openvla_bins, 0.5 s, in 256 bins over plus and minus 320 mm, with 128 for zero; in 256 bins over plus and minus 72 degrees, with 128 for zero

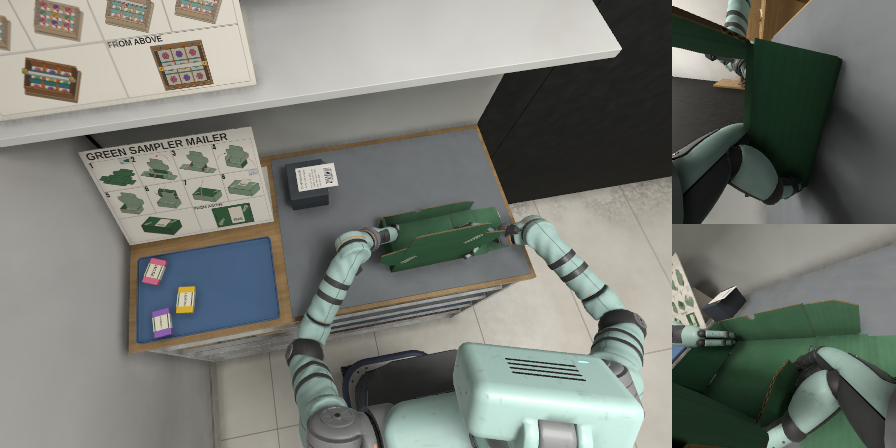R 342 60 1083, -78 60 17, -33 -63 71, 52, tips 17 -7 103, 13 79 105, 5 37 63. L 138 16 1105, 0 -23 97, -99 16 4, 11, tips 11 -26 104, 17 -49 104, 3 -49 104. Base. Camera 1060, 0 -38 -93

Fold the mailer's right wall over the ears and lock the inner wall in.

128 128 128 128 128 128 169 128 128 128 128 127 128 128 128 128 128 127 126 128 128 128 1 129 120 122 128 134 125 128 131 127 128 128 128
